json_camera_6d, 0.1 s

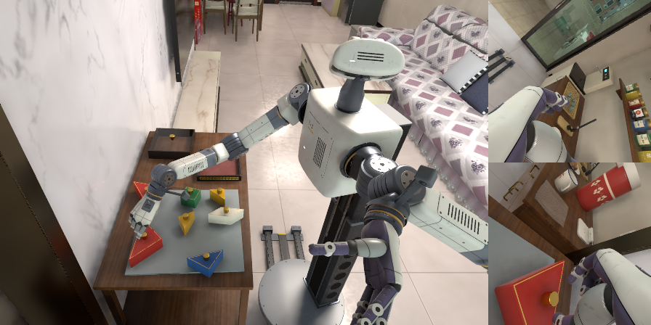R -371 248 1156, -39 70 60, -22 56 -80, 29, tips 15 16 124, 16 77 125, 6 44 74, -10 40 66, -21 40 59. L 130 178 445, -92 27 -29, -37 -83 42, 96, tips 15 12 123, 21 -106 124, 4 -106 125, -13 -107 122, -28 -104 102. Base. Camera 1048, 5 -78 -63
{"right": {"position": [-0.371, 0.248, 1.156], "rotation": [0.894, 0.443, 0.063, -0.220, 0.557, -0.801], "gripper": 0.029, "thumb": [0.015, 0.016, 0.124], "index": [0.016, 0.077, 0.125], "middle": [0.006, 0.044, 0.074], "ring": [-0.010, 0.040, 0.066], "little": [-0.021, 0.040, 0.059]}, "left": {"position": [0.130, 0.178, 0.445], "rotation": [0.124, -0.494, -0.861, -0.373, -0.827, 0.421], "gripper": 0.096, "thumb": [0.015, 0.012, 0.123], "index": [0.021, -0.106, 0.124], "middle": [0.004, -0.106, 0.125], "ring": [-0.013, -0.107, 0.122], "little": [-0.028, -0.104, 0.102]}, "base": [0.000, 0.000, 0.000]}

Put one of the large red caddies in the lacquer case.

{"right": {"position": [-0.371, 0.249, 1.156], "rotation": [0.894, 0.443, 0.063, -0.220, 0.558, -0.800], "gripper": 0.022, "thumb": [0.015, 0.021, 0.124], "index": [0.015, 0.073, 0.125], "middle": [0.006, 0.044, 0.074], "ring": [-0.010, 0.040, 0.067], "little": [-0.021, 0.040, 0.059]}, "left": {"position": [0.130, 0.178, 0.445], "rotation": [0.124, -0.494, -0.861, -0.373, -0.827, 0.421], "gripper": 0.096, "thumb": [0.015, 0.012, 0.123], "index": [0.021, -0.106, 0.124], "middle": [0.004, -0.106, 0.125], "ring": [-0.013, -0.107, 0.122], "little": [-0.028, -0.104, 0.102]}, "base": [0.000, 0.000, 0.000]}
